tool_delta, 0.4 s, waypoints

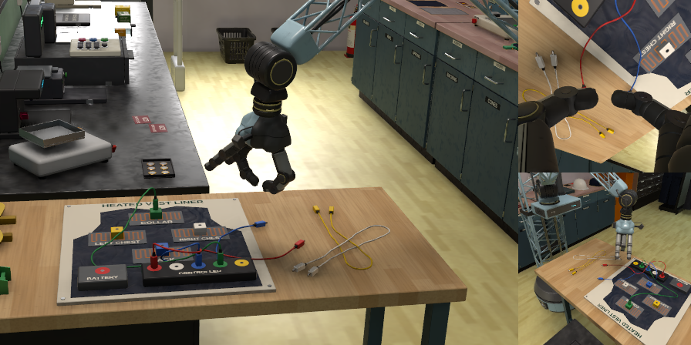R 27 672 1646, -4 99 10, -76 -9 64, 15, tips 0 -20 158, 30 125 157, 0 18 160, -30 122 160. Base. Camera 1701, 1 36 93, 100 -4 0

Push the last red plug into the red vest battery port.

R422464549498449491499t500499500i500500500m500501500r500504496 B500500500
